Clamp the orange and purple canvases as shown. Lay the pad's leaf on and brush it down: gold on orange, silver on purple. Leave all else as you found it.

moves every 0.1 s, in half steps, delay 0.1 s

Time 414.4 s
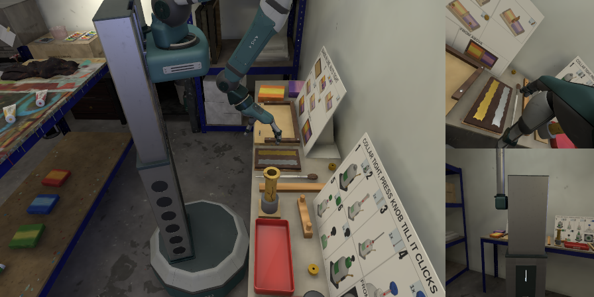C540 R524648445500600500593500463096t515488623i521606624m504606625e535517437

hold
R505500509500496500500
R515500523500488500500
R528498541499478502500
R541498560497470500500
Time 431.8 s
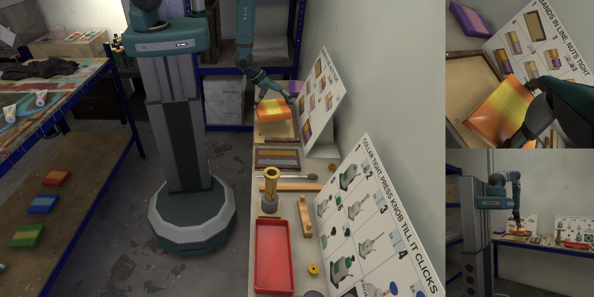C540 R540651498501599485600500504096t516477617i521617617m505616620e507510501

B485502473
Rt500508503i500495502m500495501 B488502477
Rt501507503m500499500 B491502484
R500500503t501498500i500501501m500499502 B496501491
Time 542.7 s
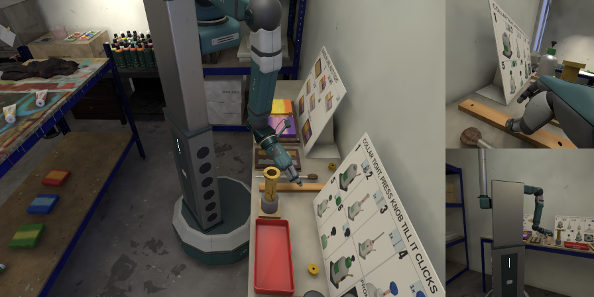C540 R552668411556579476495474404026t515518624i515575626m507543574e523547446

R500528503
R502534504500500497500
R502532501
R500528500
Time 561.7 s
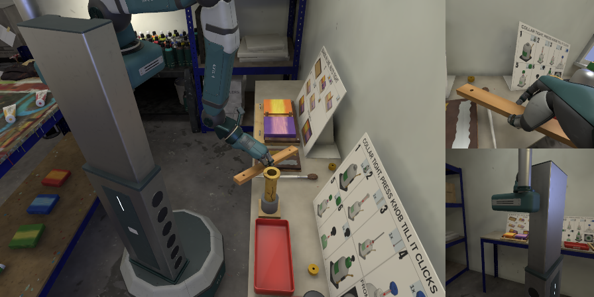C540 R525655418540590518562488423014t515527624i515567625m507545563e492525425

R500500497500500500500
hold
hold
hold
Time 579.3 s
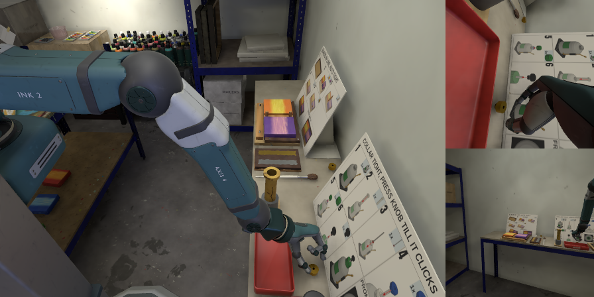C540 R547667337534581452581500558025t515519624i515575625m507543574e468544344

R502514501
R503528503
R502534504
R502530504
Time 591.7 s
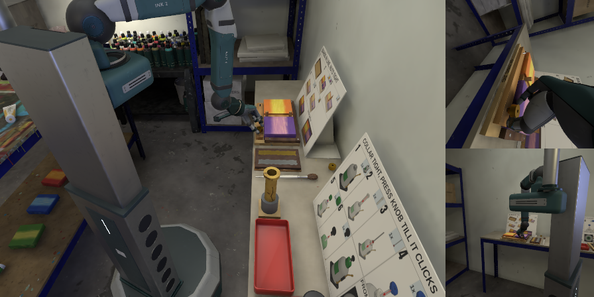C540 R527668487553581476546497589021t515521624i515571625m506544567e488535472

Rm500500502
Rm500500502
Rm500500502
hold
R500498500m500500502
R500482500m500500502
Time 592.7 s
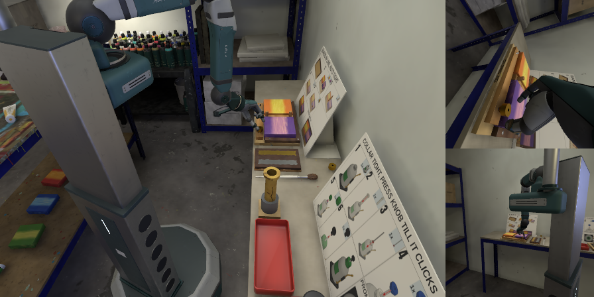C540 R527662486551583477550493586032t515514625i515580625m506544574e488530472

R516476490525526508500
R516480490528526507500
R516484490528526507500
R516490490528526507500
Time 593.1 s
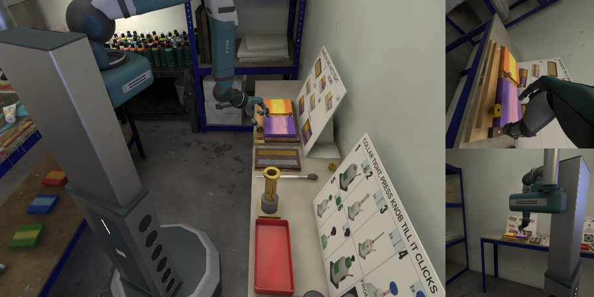C540 R530657485543589484566481573039t515509624i515584625m506543574e489526469

R515496489528526507500
R515500489527526505500
R515504489527526505500
R515510489529524506500
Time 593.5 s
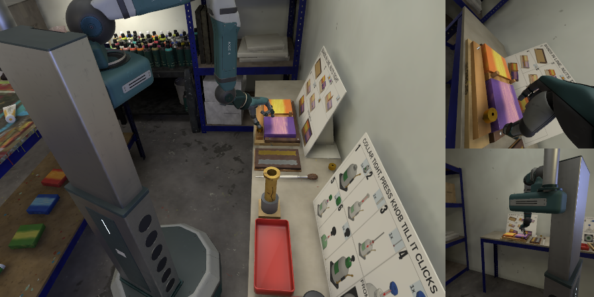C540 R533656483537593495579472555039t515509624i515584625m506543574e490526466

R516514490529524506500
R515516489527522505500
R512520489523520504500
R508528494514512502500
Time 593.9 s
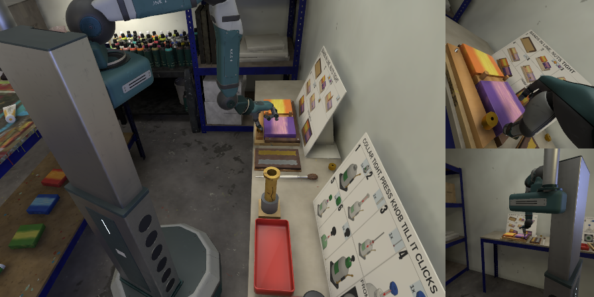C540 R536659482533594508588466534039t515509624i515584625m506543574e492530463

R503534497
R501524498
R501510498500500500500
hold
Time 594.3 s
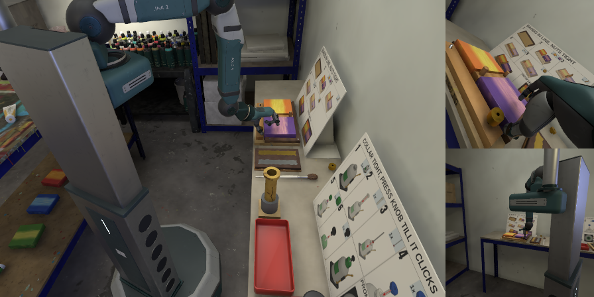C540 R537665481533594511589465530039t515509624i515584625m506543574e493537462

hold
R497498519500496500500
R493498533500494500500
R484498531500494500500
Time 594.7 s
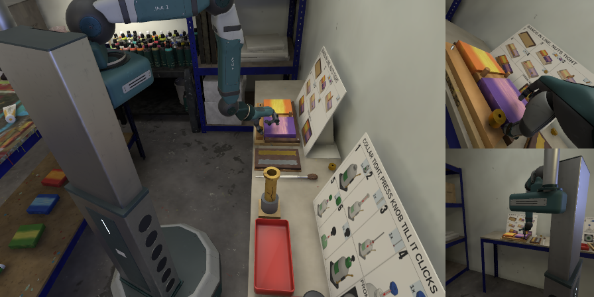C540 R537665483533594512588465531039t515509624i515584625m506543574e492537463

R476498519500494500500
R478500521500494500500
R485500527500494500500t509501501
R500500531t511503501
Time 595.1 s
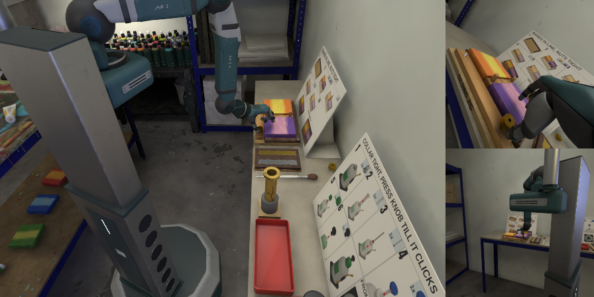C540 R532665488532594513587465535043t508505624i515584625m506543574e491537467

R514500527503496500500t512506501
R526500519501500498500t508510500
R529498511t503510500
R526498519500498500500t500508500
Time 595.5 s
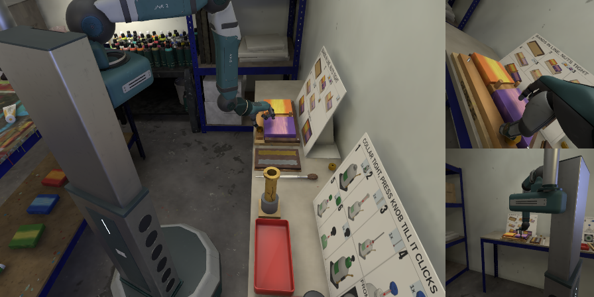C540 R535665493532594514586465537040t522508624i515584625m506543574e490537469

R511500527500496500500t498503500
R472500518500494500500t495499500
R437500494t495497500
R445500454500504500500t496497500
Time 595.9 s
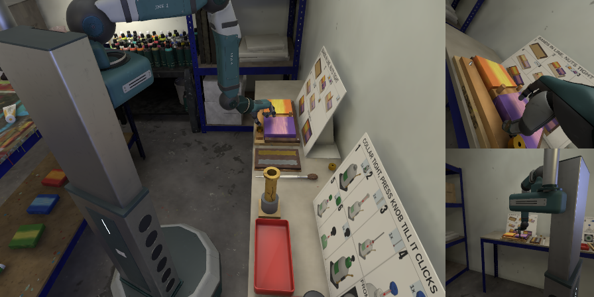C540 R533665496531594515585465539036t518512624i515584625m506543574e489537471

R479500422500514500500
R527502426500518500500
R560502453500514500500t499499500
R548500493500506500500
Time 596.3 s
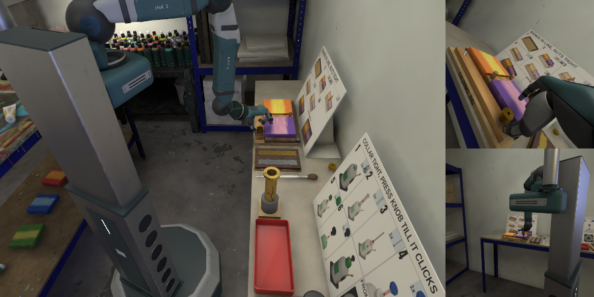C540 R532665483533594512588465532038t516510624i515584625m506543574e491537466

R515498520500496500500
R487498525
R477500518500494500500
R478500521500494500500t506500500
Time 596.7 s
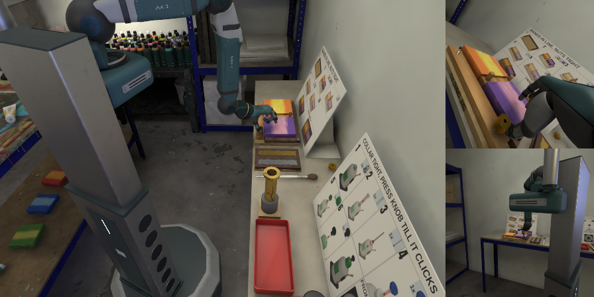C540 R535665486533594513588465533039t509509624i515584625m506543574e492537465

R485500527500494500500t510500501
R498500530500496500500t512503501
R513500529501496498500t512506501
R526498519t508509501
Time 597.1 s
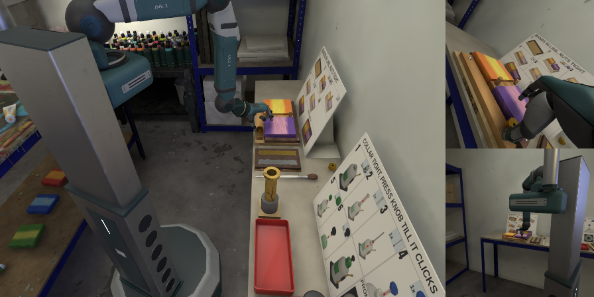C540 R532665491532594513586466537046t516502624i515584625m506543574e490537468

R529498511t503510500
R526498519t500508500
R511500527502496501500t498504500
R472500518500494500500t495500500
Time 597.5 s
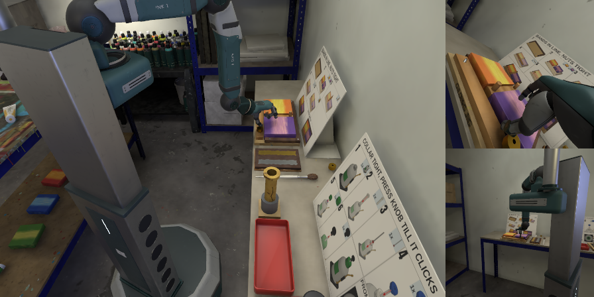C540 R538664495532594514586465537036t522512624i515584625m506543574e490537469

R437500494t494497500
R445500454500504500500
R479500422500514500500
R527502426500518500500
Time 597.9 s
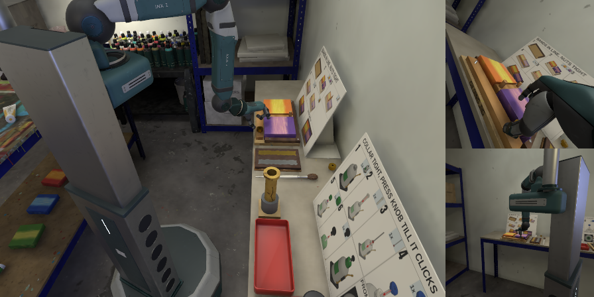C540 R528664490532594514586465537038t516510624i515584625m506543574e489537470

R560502453500514500500
R548500493
R513498521499496502500
R487498525500494500500
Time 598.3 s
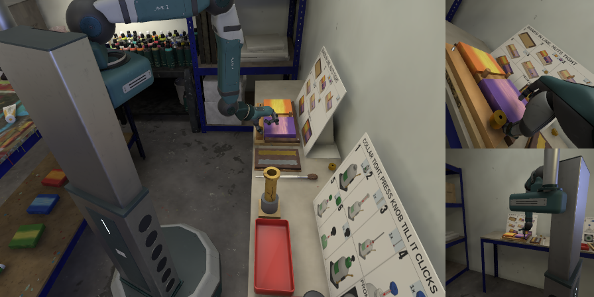C540 R536665484533594512589465531039t515510624i515584625m506543574e492537463

R477500518500494500500t501499500
R476500519500494500500t506499500
R485500527500494500500t510499501
R498500530t512502501
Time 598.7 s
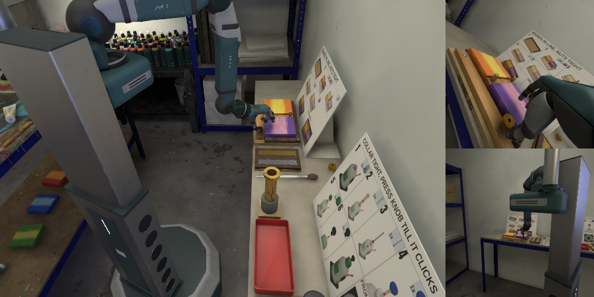C540 R532665488532594513587465535043t508506623i515584625m506543574e491537467

R513500529501496498500t511506501
R526500519t507509501
R529498511500500500500t503510500
R526498519502500501500t500510500
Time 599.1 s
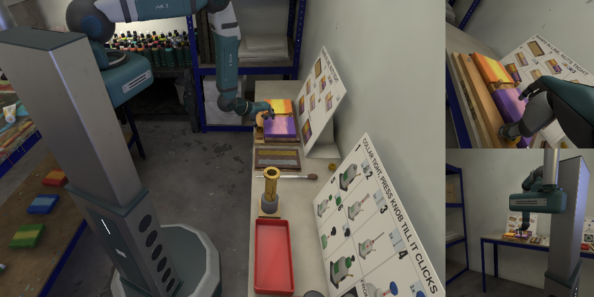C540 R535665493532594514586465537043t522506624i515584625m506543574e490537469

R513498529500496500500t497507500
R472500518500494500500t495501500
R437500494t495497500
R445500454501504498500t496496500
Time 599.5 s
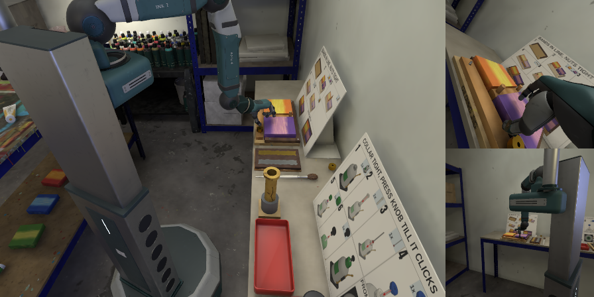C540 R533664496531594515585466539036t518513624i515584625m506543574e489537471

R480502424500514500500
R527502426500518500500
R560500453500514500500
R548500493500504500500
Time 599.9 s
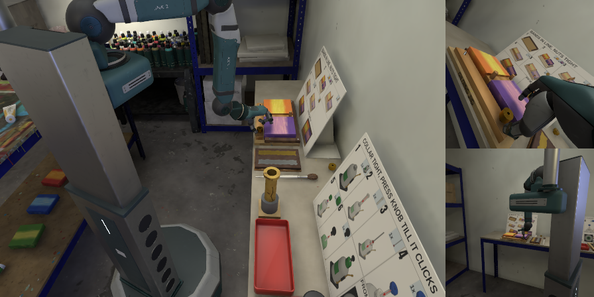C540 R532665483533594512588465532039t516510624i515584625m506543574e491537466

R515500520500496500500
R487500525500494500500
R477498518500494500500
R478500521500494500500
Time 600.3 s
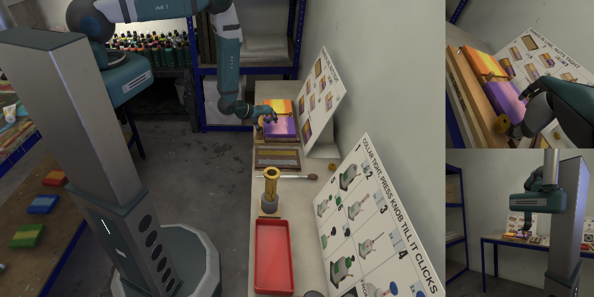C540 R535665486533594512588465533039t509509624i515584625m506543574e492537465

R485500527500494500500t509501501
R498500530t511503501
R513500529501496498500t512506501
R526500519t508509500
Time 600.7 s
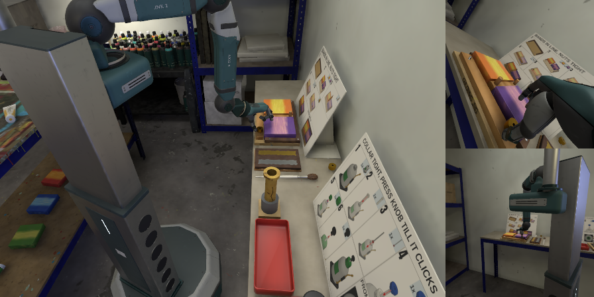C540 R532665491532594513586466537046t516502624i515584625m506543574e490537468

R531498513500500500500t503511500
R526498519502500501500
R511498527500496500500t498504500
R472500518500494500500t495499500
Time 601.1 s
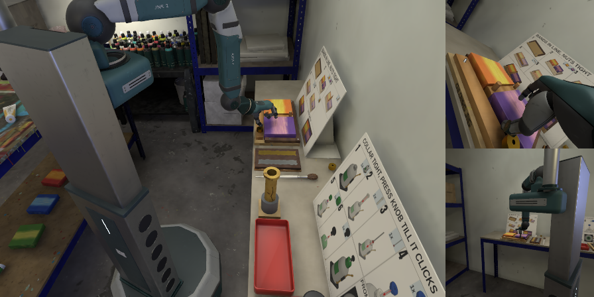C540 R537665495531594514586465537036t521513624i515584625m506543574e490537469

R439500496t495497500
R445500454501504498500t496497500
R477500424500514500500
R526502428500516500500t499499500
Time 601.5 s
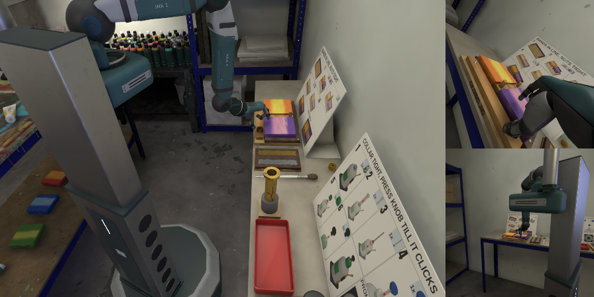C540 R528664490532594514586465537038t516510624i515584625m506543574e489537470

R561502449500516500500t499499500
R550500474
R522498489
hold
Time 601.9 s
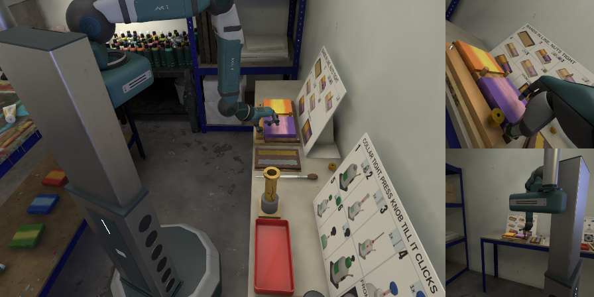C540 R537665481533594511589465529039t515510624i515584625m506543574e493537463

hold
R497500516500496500500
R492500532500492500500
R483500530
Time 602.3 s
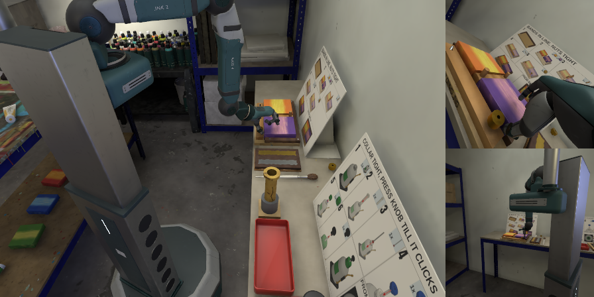C540 R537664483533594512588465531039t515509624i515584625m506543574e492537463

R476500519500494500500
R478500521500494500500
R485500527500494500500t509500501
R500500531502496501500t511502501
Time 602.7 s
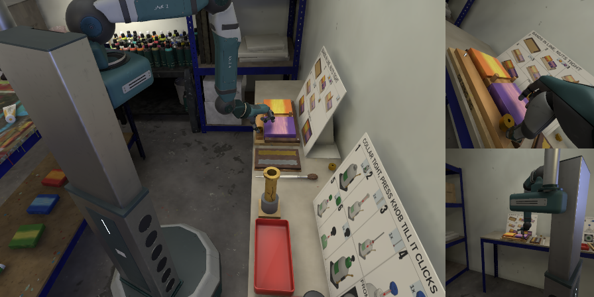C540 R532664488532594513587465535043t508506624i515584625m506543574e491537467

R514500530503496500500t511506501
R526500519501500498500t508509501
R531500510t503510500
R527498517500498500500t500508500
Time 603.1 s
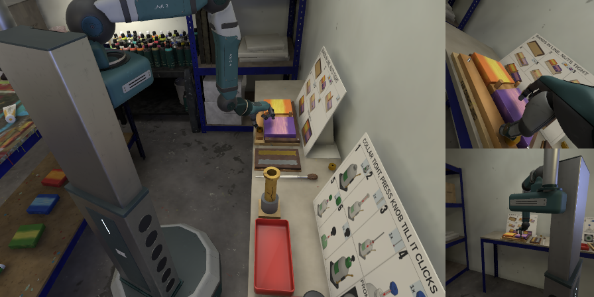C540 R535665493532594514586465537041t522507625i515584625m506543574e490537469

R511498527500496500500t498505500
R472498518500494500500t495500500
R437500494t495497500
R445500454500504500500t496496500
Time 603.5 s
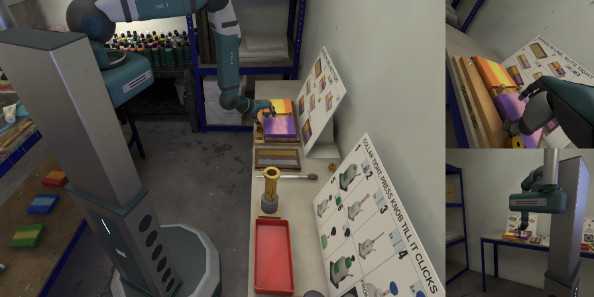C540 R533664496531594514585466539036t519513625i515584625m506543574e489537471

R479502425500514500500t498497500
R529502428500518500500
R561502452500514500500
R546500492500506500500t499500500
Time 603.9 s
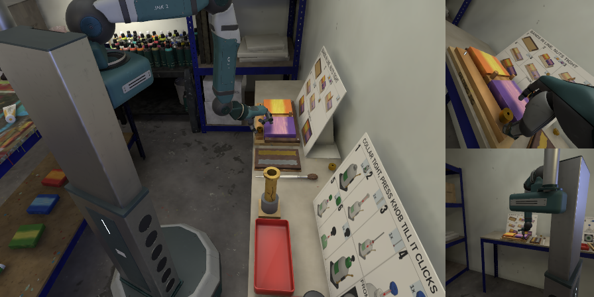C540 R532665483533594512588465532039t516509625i515584625m506543574e491537466

R513498521500496500500
R487498525
R477498518500494500500
R478500521500494500500t506500500
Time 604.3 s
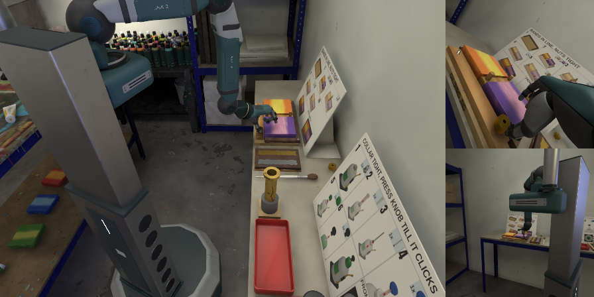C540 R535665486532594512588465533039t509509624i515584625m506543574e492537465

R485500527500494500500t509500500
R498500530500496500500t511503501
R513500529501496498500t511507501
R526500519t508510501
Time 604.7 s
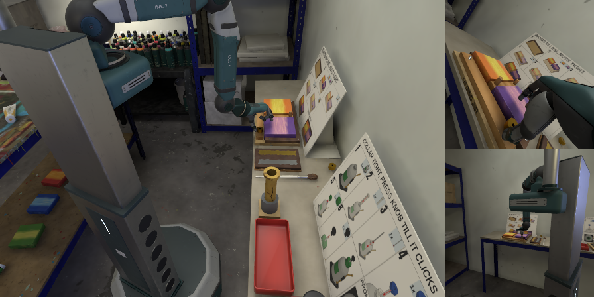C540 R532665491532594513586466537046t515502624i515584625m506543574e490537468

R531500513t503511500
R526498519t501509500
R511498527500496500500t498507500
R472498518500494500500t495500500
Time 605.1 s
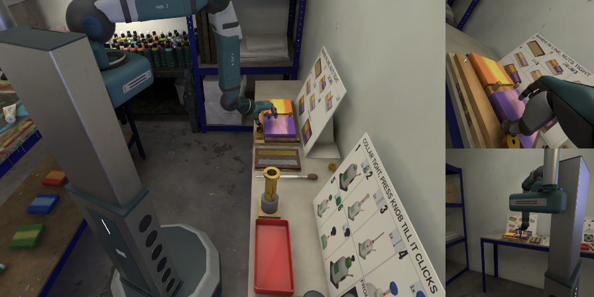C540 R537665495532594514586465537036t522513624i515584625m506543574e490537469

R439500496t494497500
R445500454500504500500t495496500
R480502424500514500500
R529502428500518500500t499498500
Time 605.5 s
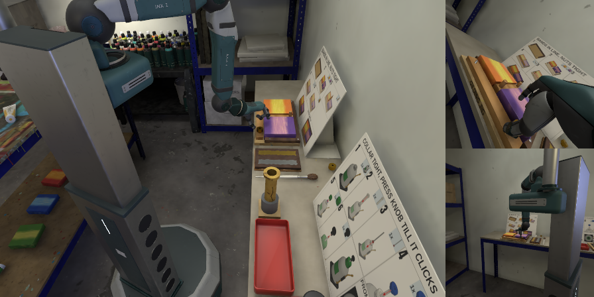C540 R528664490532594514586465537038t516511624i515584625m506543574e489537470

R560502453500514500500
R546500492500506500500
R513498521500498500500
R487498525500494500500
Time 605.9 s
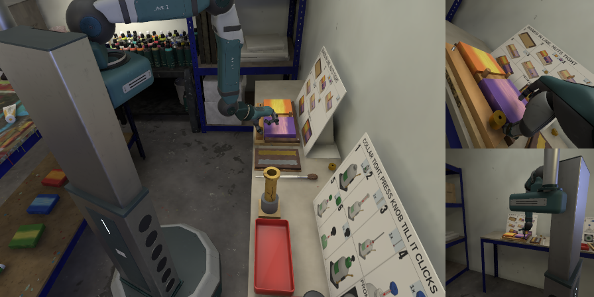C540 R536665484533594512588465531039t515509624i515584625m506543574e492537463

R477498518500494500500
R478500521500494500500t507500500
R485500527500494500500t509501501
R500500531500494500500t511504501
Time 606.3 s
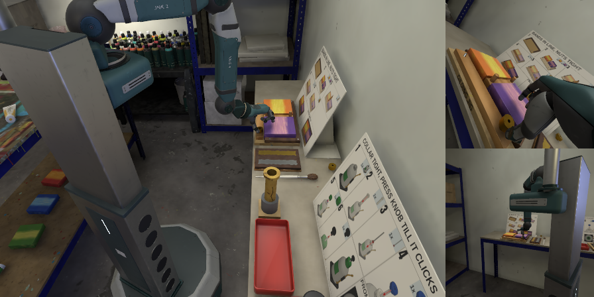C540 R532665488532594513587465535044t508505623i515584625m506543574e491537467

R515500528t510507501
R526498519t507510501
R529498511t502511500
R526498519501498498500
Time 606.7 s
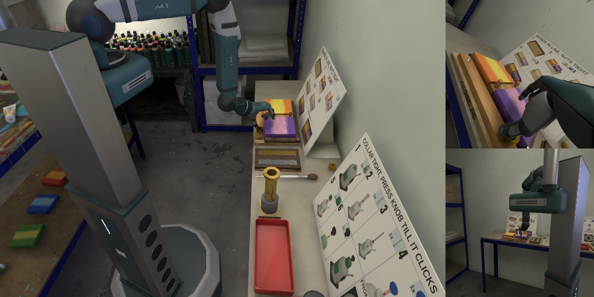C540 R535665493532594514586465537041t522507625i515584625m506543574e490537469

R511500527500496500500t496505500
R472500518500494500500t495498500
R437500494t495496500
R443500453500504500500
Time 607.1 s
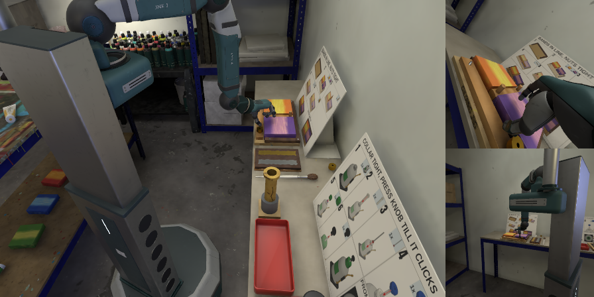C540 R533665496531594515585465539036t518512624i515584625m506543574e489537471

R477500424500514500500
R529502428500518500500
R560502453500514500500
R548500493500506500500
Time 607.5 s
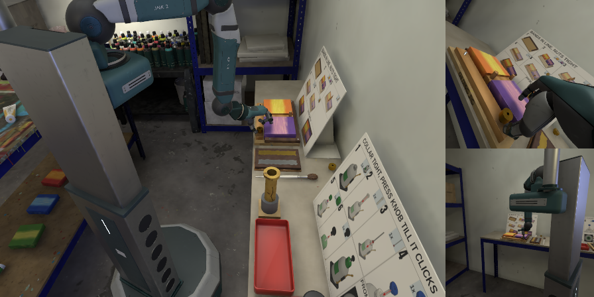C540 R532665483533594512588465532039t515510624i515584625m506543574e491537466

R515498520500496500500
R487498525
R477498518500494500500
R478500521500494500500t506500500
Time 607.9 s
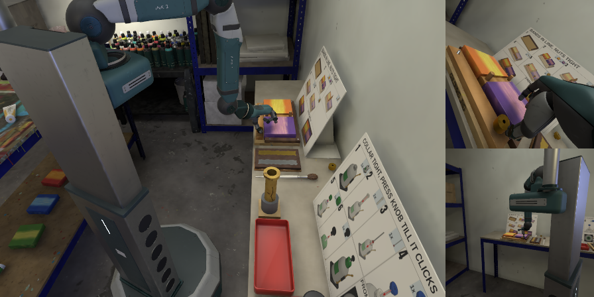C540 R535665486533594513588465533039t509509624i515584625m506543574e492537465

R485500527500494500500t509500501
R498500530500494500500t511503501
R513500529t511507501
R526500519t508510501
